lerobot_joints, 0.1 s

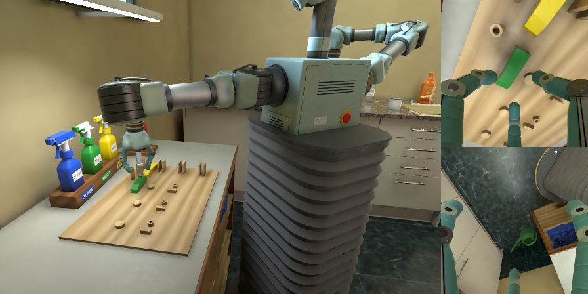R joints 0 116 16 126 -93 104 96, 307 -388 312, 0 0 -100, 0 100 0, 142, tips 0 -82 147, 71 41 147, -71 41 147. L joints 95 101 -108 118 -125 94 -74, 268 526 78, 0 0 -100, 45 -89 0, 54, tips 0 35 146, 30 -17 147, -30 -18 146. Torso joints 392. Base. Camera -602 640 494, 83 -42 -36, -44 -90 2
{"right_j1.pos": -0.4, "right_j2.pos": 115.8, "right_j3.pos": 15.6, "right_j4.pos": 125.9, "right_j5.pos": -93.3, "right_j6.pos": 104.1, "right_j7.pos": 96.0, "right_grip.pos": 100, "right_thumb_x.pos": 0.0, "right_thumb_y.pos": -81.8, "right_thumb_z.pos": 146.7, "right_index_x.pos": 70.7, "right_index_y.pos": 40.8, "right_index_z.pos": 146.7, "right_middle_x.pos": -70.7, "right_middle_y.pos": 40.8, "right_middle_z.pos": 146.7, "left_j1.pos": 94.8, "left_j2.pos": 101.1, "left_j3.pos": -108.0, "left_j4.pos": 118.0, "left_j5.pos": -125.3, "left_j6.pos": 94.2, "left_j7.pos": -73.8, "left_grip.pos": 38, "left_thumb_x.pos": 0.0, "left_thumb_y.pos": 35.0, "left_thumb_z.pos": 146.5, "left_index_x.pos": 30.2, "left_index_y.pos": -17.2, "left_index_z.pos": 146.7, "left_middle_x.pos": -30.2, "left_middle_y.pos": -17.7, "left_middle_z.pos": 146.2, "t1.pos": 391.9, "forward.pos": 0.0, "left.pos": 0.0, "turn_left.pos": 0.0}

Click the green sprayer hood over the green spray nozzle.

{"right_j1.pos": -0.4, "right_j2.pos": 115.8, "right_j3.pos": 15.6, "right_j4.pos": 126.0, "right_j5.pos": -93.3, "right_j6.pos": 104.1, "right_j7.pos": 96.1, "right_grip.pos": 100, "right_thumb_x.pos": 0.0, "right_thumb_y.pos": -81.8, "right_thumb_z.pos": 146.7, "right_index_x.pos": 70.7, "right_index_y.pos": 40.8, "right_index_z.pos": 146.8, "right_middle_x.pos": -70.7, "right_middle_y.pos": 40.8, "right_middle_z.pos": 146.8, "left_j1.pos": 94.2, "left_j2.pos": 100.7, "left_j3.pos": -110.7, "left_j4.pos": 117.7, "left_j5.pos": -125.3, "left_j6.pos": 89.7, "left_j7.pos": -70.9, "left_grip.pos": 38, "left_thumb_x.pos": 0.0, "left_thumb_y.pos": 34.3, "left_thumb_z.pos": 146.6, "left_index_x.pos": 29.7, "left_index_y.pos": -16.9, "left_index_z.pos": 146.8, "left_middle_x.pos": -29.7, "left_middle_y.pos": -17.1, "left_middle_z.pos": 146.1, "t1.pos": 391.9, "forward.pos": -0.1, "left.pos": 0.0, "turn_left.pos": 0.0}
